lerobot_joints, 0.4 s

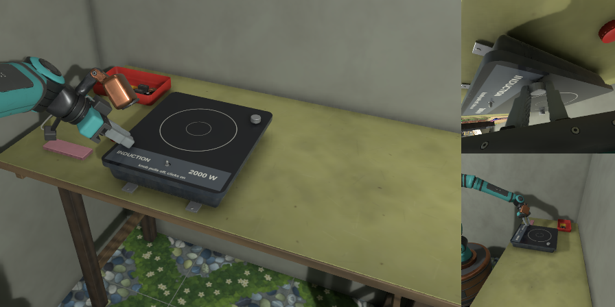R joints -48 0 114 -48 57 90, 585 369 79, 64 -22 -74, 32 95 0, 23. Base. Camera 175 -365 639, 57 56 -59, 71 -70 1
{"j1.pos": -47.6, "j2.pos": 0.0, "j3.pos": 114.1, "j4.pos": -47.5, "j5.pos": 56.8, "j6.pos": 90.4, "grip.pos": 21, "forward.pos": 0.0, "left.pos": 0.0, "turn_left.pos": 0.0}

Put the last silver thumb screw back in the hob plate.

{"j1.pos": -47.6, "j2.pos": 0.0, "j3.pos": 114.1, "j4.pos": -47.5, "j5.pos": 56.9, "j6.pos": 90.4, "grip.pos": 32, "forward.pos": 0.0, "left.pos": 0.0, "turn_left.pos": 0.0}
